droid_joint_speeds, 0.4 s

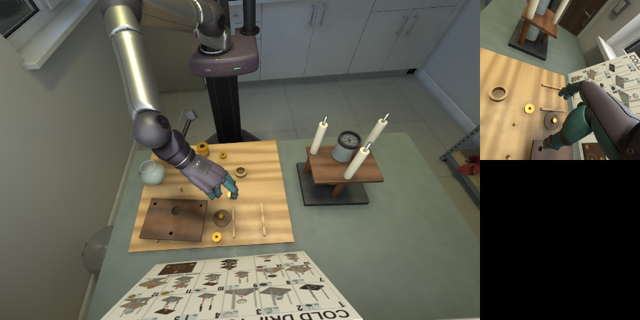R joints 37 66 55 68 -17 50 -67, 667 9 131, 0 -1 -100, 42 91 -1, 88, tips 15 -5 124, 23 98 126, 6 99 125, -10 40 66, -22 39 60. Torso joints 763. Base. Camera 955 91 662, -58 -2 -82, 4 100 -5

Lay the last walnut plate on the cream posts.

[-0.14, 0.45, 0.01, -0.90, -0.05, 0.70, -0.70, 0.08, 0.000, 0.000, 0.000, 0.000, 0.000, 0.000, 0.000, 0.000, 0.000, 0.000, 0.000, 0.000, 0.000, 0.000, 0.000, 0.000, 0.000, 0.000, 0.000]
